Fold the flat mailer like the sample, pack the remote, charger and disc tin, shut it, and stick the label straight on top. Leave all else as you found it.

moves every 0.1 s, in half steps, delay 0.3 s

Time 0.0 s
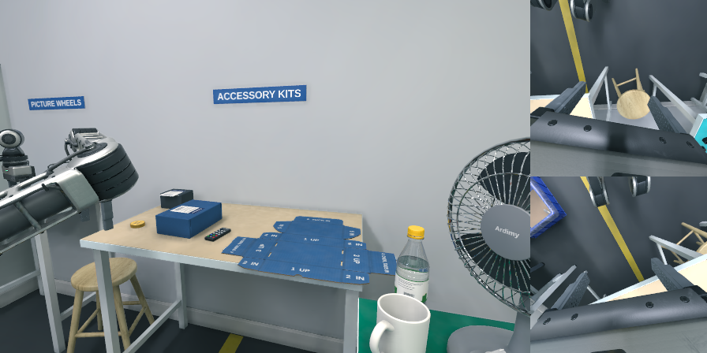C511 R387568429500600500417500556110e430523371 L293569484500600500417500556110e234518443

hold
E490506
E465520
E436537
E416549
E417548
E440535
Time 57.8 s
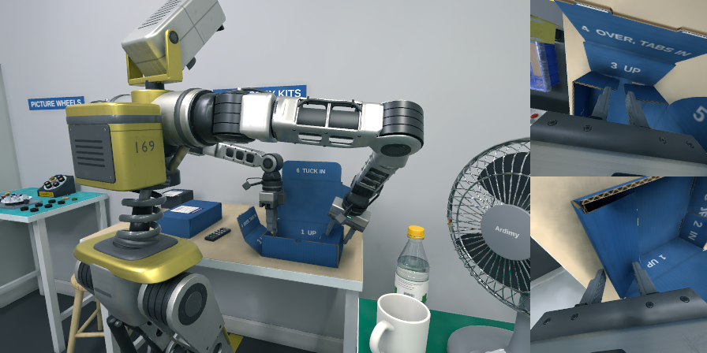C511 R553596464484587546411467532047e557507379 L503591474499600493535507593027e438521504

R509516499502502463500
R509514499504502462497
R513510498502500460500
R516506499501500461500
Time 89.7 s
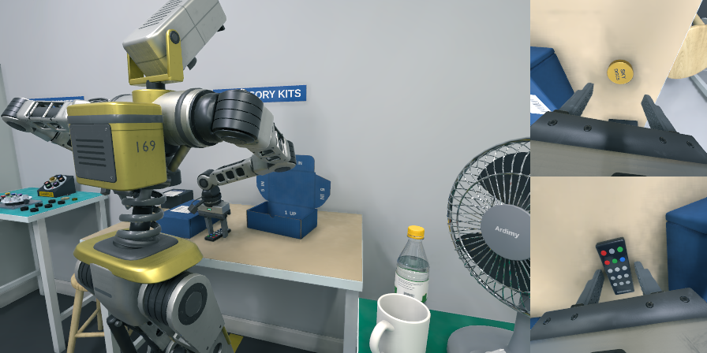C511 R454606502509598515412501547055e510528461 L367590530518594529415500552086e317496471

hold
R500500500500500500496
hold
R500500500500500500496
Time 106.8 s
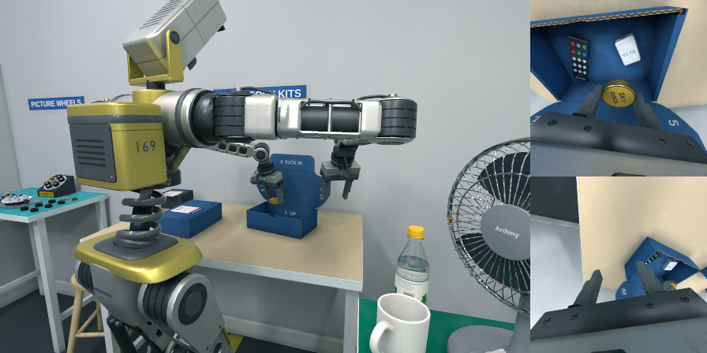C511 R555567481495593537401500486061e559504390 L513586532527594521436501577055e430518512

L499542503
L498526501
L498514501
L498506501498500501513
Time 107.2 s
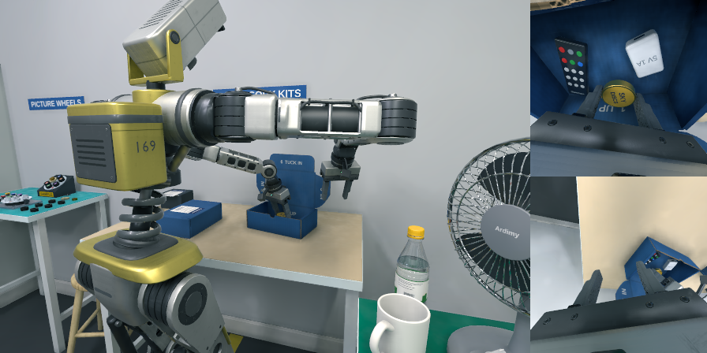C511 R555567481495593537401500486061e559504390 L516602532528594521438500579055e435527505

hold
hold
L500500500
hold
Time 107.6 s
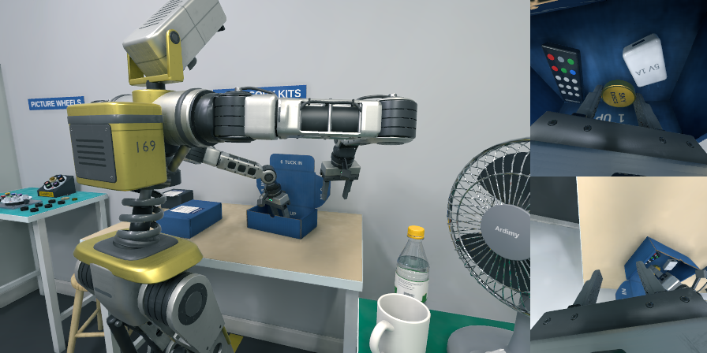C511 R555567482495593537401500486061e559504390 L516605532527594521438501579068e435528504

hold
R504488528500498500500 L497480499e491478515
R505478559503496501500 L493456497e482466531
R505470588503494501500 L491428501502506499500
R504472600503492501500 L487412506501514497500
R499476608506492501500 L474402515501518497500
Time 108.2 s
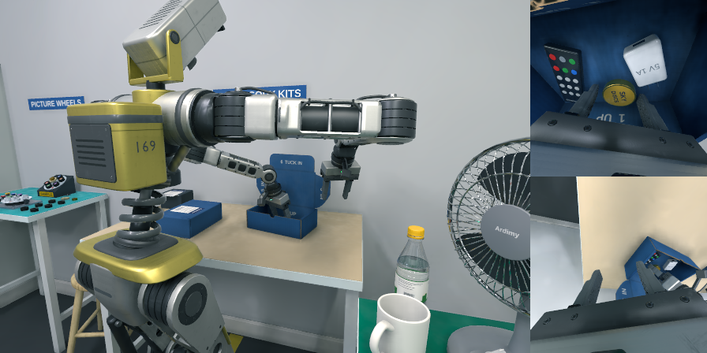C511 R556565485495593537401500485061e560504395 L516602532528594521438501579068e434524507

R497484608506492501500 L459404522501518497500
R493496588504494499500e477500582 L447410528502518496500e428448547
R492502565 L438420533502518496497
R498502533502498499500 L430428539501518497500
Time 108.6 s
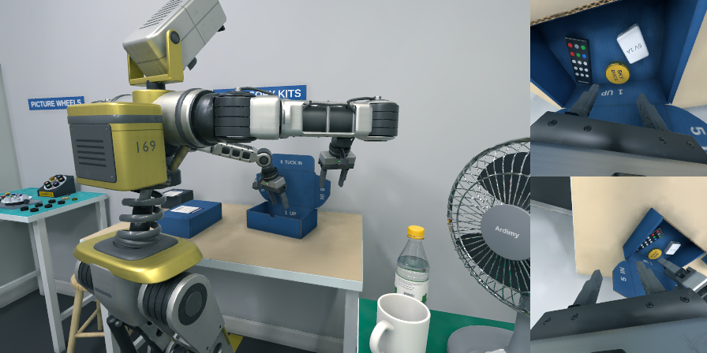C511 R556560507491592539402500479061e557504416 L511583534531593519446501584068e422514517

L425434542501518497497
L420442546501518497500
L424450545501518497497
L458474552502518499500
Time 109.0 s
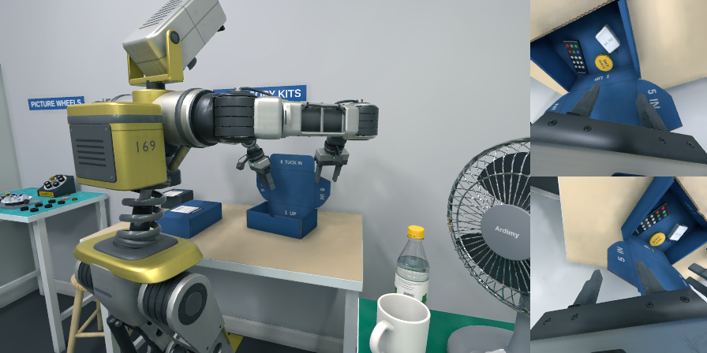C511 R555560518490591540403500477061e554504424 L498566541536592516458501591063e404506525

L497498554502518499500e503504498
L530512542501516497500e541506497
L541512526501510497500
L529506512502506499500
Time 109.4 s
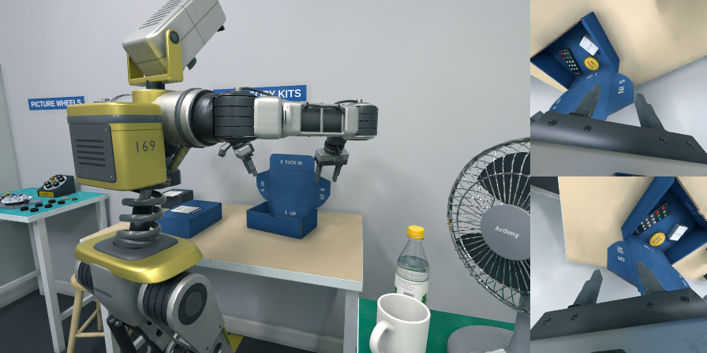C511 R555559518491591540403500477061e554504424 L486558552540591512470500596060e395505526

hold
hold
hold
R496512505500500500494 L506510498500500500495
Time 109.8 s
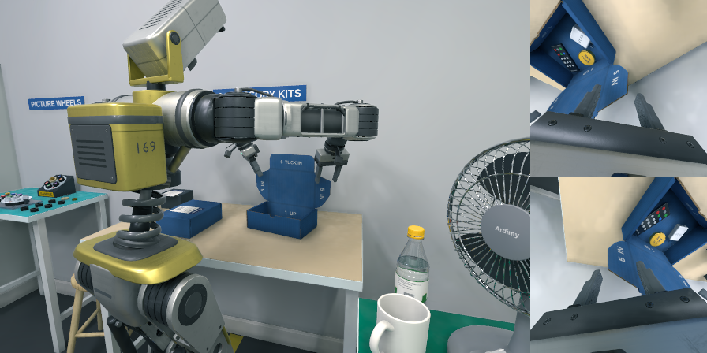C511 R555560518490591540403500477061e554504424 L492560557542590509478501597060e402506525

R490520507500504500484 L511518495500496500485
R482516498501516502500 L505516485500484500500
R478506485503530501495 L496506476500470500495
R477500479500538500500 L493500471500462500500
